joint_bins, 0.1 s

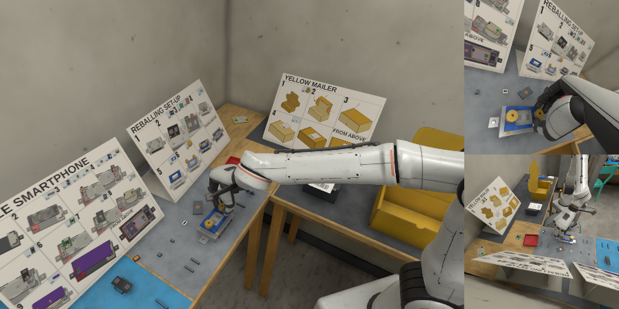R joints -51 3 111 -49 50 50, 471 393 63, 0 0 -100, 99 17 0, 24, tips 22 44 176, 35 89 178, 9 90 178, -14 61 80, -31 59 73. Torso joints 361. Camera -94 544 752, 74 -23 -63, -28 -96 2

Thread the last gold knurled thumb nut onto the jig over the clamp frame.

126 135 119 128 132 126 44 128 128 128 127 129 128 128 128 128 128 127 129 128 128 129 128
